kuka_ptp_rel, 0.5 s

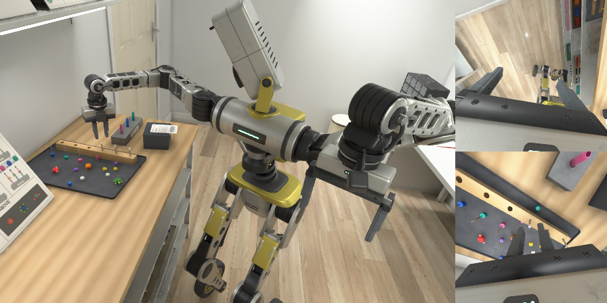R joints 89 114 -87 99 -90 92 -84, 223 -594 105, -1 -1 -100, -94 35 0, 27. L joints -15 133 35 86 132 -104 21, 385 348 374, 0 0 -100, 0 -100 0, 110. Torso joints 348. Base. Camera 859 404 742, -72 -46 -52, -58 81 10

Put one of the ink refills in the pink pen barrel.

R: PTP_REL {A1 -0.32, A2 -0.40, A3 -0.73, A4 -0.14, A5 -0.05, A6 -1.01, A7 0.25}
L: PTP_REL {A1 -0.06, A2 0.03, A3 0.00, A4 -0.05, A5 0.01, A6 0.01, A7 -0.03}
